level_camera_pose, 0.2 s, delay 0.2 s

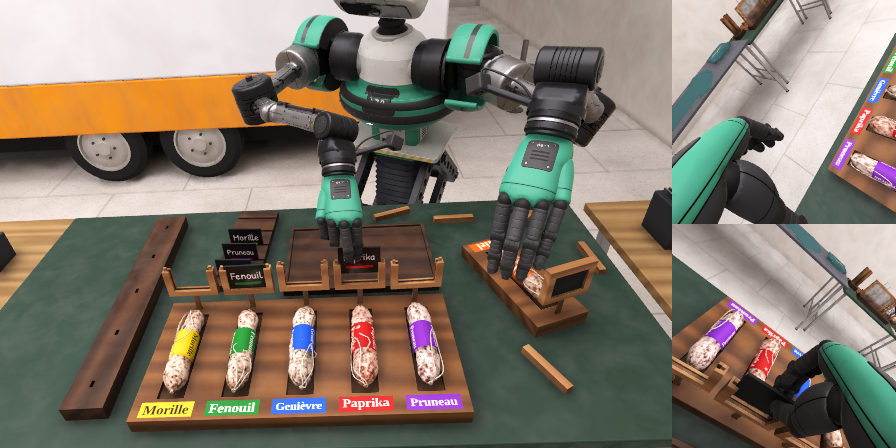R 2 515 646, 2 100 -9, 1 -9 -100, 0, tips 15 39 123, 23 53 125, 7 53 125, -10 42 56, -22 42 51. L 207 375 483, 0 100 0, 49 0 87, 96, tips 15 12 123, 21 -106 124, 4 -106 125, -13 -107 122, -28 -104 102. Base. Camera 1485, -3 57 82, 100 5 0
R501629411502600491501491400000t500500500i500500500m500500500r500500500l500500500 L552594371500600500549500587096t500500500i500500500m500500500r500500500l500500500 B500500500

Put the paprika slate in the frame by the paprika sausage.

R501635411501600493500493400000t500504499i500498499m500498499r500501500
